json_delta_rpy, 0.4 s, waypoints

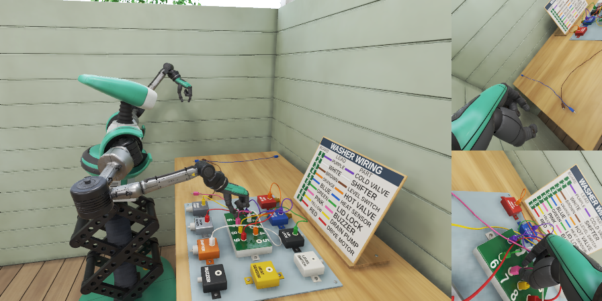R 410 -490 86, 10 -17 -98, 98 18 7, 0, tips 15 38 124, 16 56 126, 7 44 75, -10 40 66, -22 39 59. L 422 386 380, 0 -1 -100, -85 52 0, 16, tips 15 -25 124, 16 -68 125, 7 -43 74, -10 -40 65, -21 -39 60. Base. Camera 86 -1236 594, 33 89 -32, 94 -35 0

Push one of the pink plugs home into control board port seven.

{"right": {"position": {"x": -0.2, "y": -0.4, "z": -5.4}, "rotation": {"roll": 0.1, "pitch": -1.2, "yaw": 0.3}, "thumb": {"thumb_x": 0.5, "thumb_y": 8.3, "thumb_z": -3.1}, "index": {"index_x": 1.9, "index_y": -9.2, "index_z": -3.0}, "middle": {"middle_x": 0.0, "middle_y": 0.0, "middle_z": -2.7}, "ring": {"ring_x": 0.0, "ring_y": -0.1, "ring_z": -2.5}, "little": {"little_x": 1.0, "little_y": 0.0, "little_z": -1.0}}, "left": {"position": {"x": 0.1, "y": 0.2, "z": -0.4}, "thumb": {"thumb_x": 0.5, "thumb_y": -0.8, "thumb_z": 0.3}, "index": {"index_x": -0.3, "index_y": -0.5, "index_z": 0.0}, "middle": {"middle_x": -0.1, "middle_y": 0.0, "middle_z": 0.1}, "ring": {"ring_x": 0.0, "ring_y": -0.1, "ring_z": -0.3}, "little": {"little_x": 0.2, "little_y": 0.0, "little_z": 0.1}}}
